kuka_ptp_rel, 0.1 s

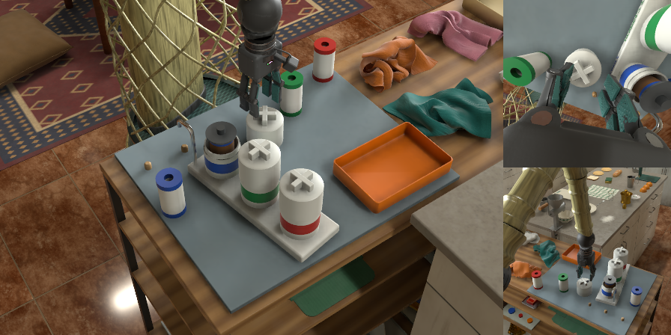R joints 128 15 -14 117 16 -9 -26, 582 -420 942, 0 0 -100, -17 -99 0, 55. Torso joints 818. Camera 1243 -1318 1940, -41 53 -74, 81 59 -2

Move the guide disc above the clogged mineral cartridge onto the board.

PTP_REL {A1 1.50, A2 0.86, A3 -1.57, A4 -0.16, A5 -0.90, A6 -1.25, A7 -0.73}
GRIP(52.4)
